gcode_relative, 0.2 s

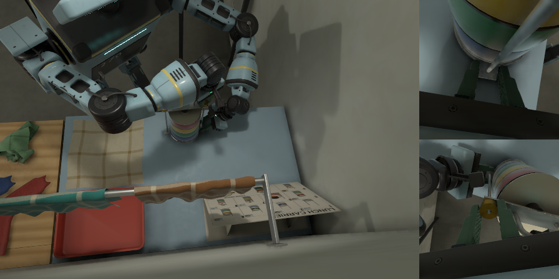R 459 103 239, 0 1 -100, -7 -100 -1, 25. L 462 108 20, -36 -54 -77, -84 55 0, 28. Base. Camera 762 -284 1106, -20 32 -93, 69 72 10

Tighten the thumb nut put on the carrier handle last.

T1 G91 G1 X0.0 Y0.0 Z0.0 A-0.1 B0.3 C-23.0 S12.2
T2 G91 G1 X0.0 Y0.0 Z0.0 A0.0 B0.0 C0.0 S0.9
